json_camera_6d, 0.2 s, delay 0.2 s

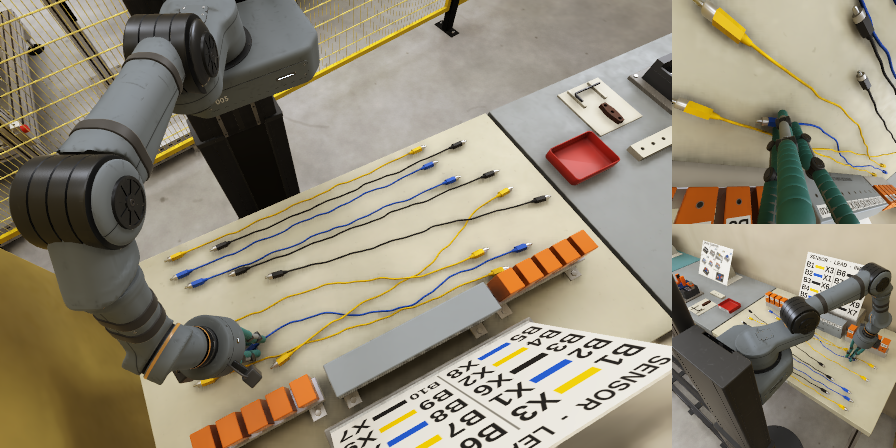R -171 253 780, 23 29 93, -19 -93 33, 19. Base. Camera 1683, -4 -45 -89
{"arm": {"position": [-0.171, 0.253, 0.780], "rotation": [-0.955, 0.249, 0.161, -0.185, -0.925, 0.331], "gripper": 0.019}, "base": [0.000, 0.000, 0.000]}

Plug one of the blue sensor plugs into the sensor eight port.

{"arm": {"position": [-0.173, 0.240, 0.756], "rotation": [-0.929, 0.355, 0.101, -0.307, -0.895, 0.323], "gripper": 0.010}, "base": [0.000, 0.000, 0.000]}
